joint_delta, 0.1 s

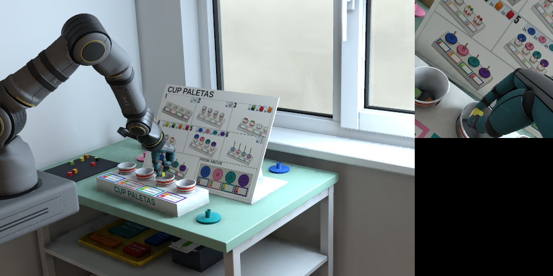R joints 51 47 42 117 35 -9 -58, 511 -31 74, 1 21 -98, 100 -5 0, 2, tips 13 29 104, 13 50 105, 6 37 59. Torso joints 569. Base. Camera -589 -1165 640, 72 63 -29, 64 -76 -6

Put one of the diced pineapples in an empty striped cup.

R502504502500499496497498t500503499i500496499m500500500 T499 B500500500
